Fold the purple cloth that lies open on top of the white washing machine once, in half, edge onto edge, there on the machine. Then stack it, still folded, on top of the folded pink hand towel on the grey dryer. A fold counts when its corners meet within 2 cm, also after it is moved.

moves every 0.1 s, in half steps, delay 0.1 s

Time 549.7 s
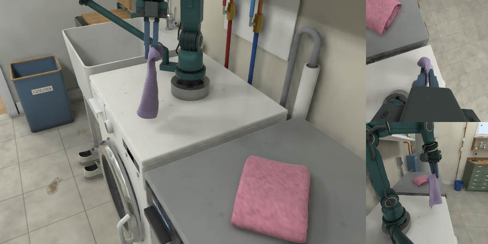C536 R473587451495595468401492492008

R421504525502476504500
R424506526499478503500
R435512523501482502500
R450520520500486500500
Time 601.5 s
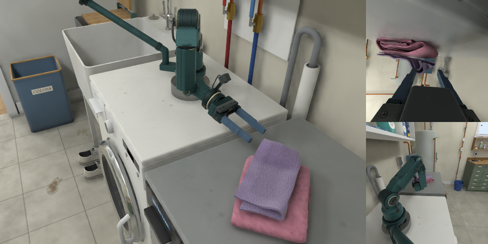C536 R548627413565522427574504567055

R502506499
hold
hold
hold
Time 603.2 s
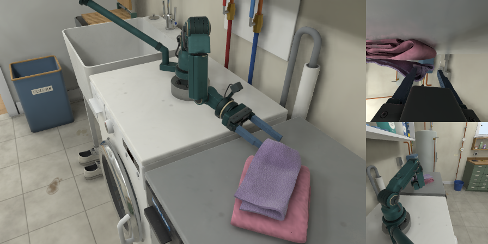C536 R558628407569521430571500570055

R518500522500476500500
R516500523500476500500
R512500525500476500500
R511500526500476500500
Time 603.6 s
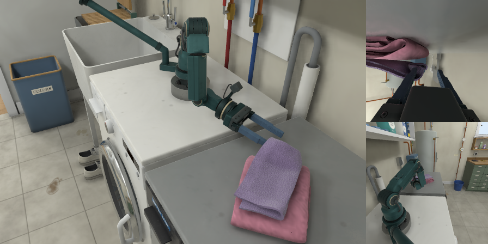C536 R561628411577520440561500579055

R511500526500478500500
R509500522500482500500
R506500517500486500500
R503500510
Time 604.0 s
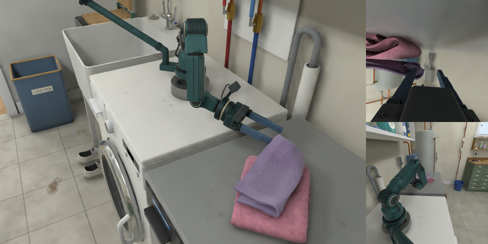C536 R563628415585520451550500586055

hold
hold
hold
R496500502
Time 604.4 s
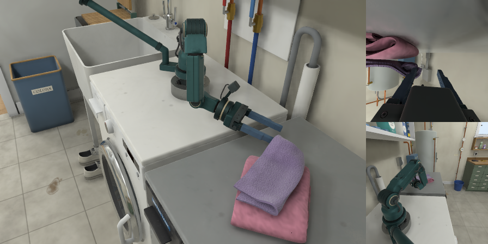C536 R563628417586520454547500588055

R491498504
R482496509
R476492514501500502500
R473486513501504506500
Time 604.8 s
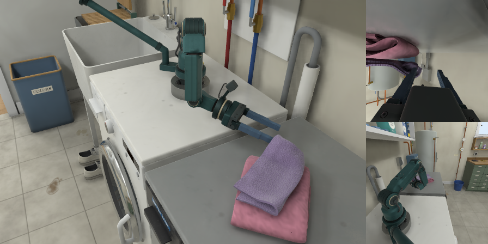C536 R561628418586521454547500588055

R473478509501508511500
R476470501502512517500
R479464497503516519500
R485466496503516519500
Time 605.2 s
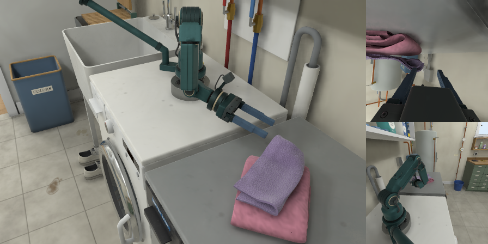C536 R557624419582527450551503586055

R490472498503514514500
R495484498
hold
hold
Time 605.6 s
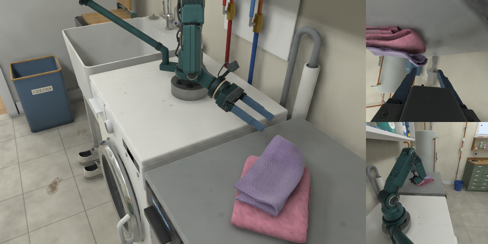C536 R555619418576534444557506582055

hold
R499494494500504504500
R500486487498508510500
R498474474497516517500
R497466466497522521500
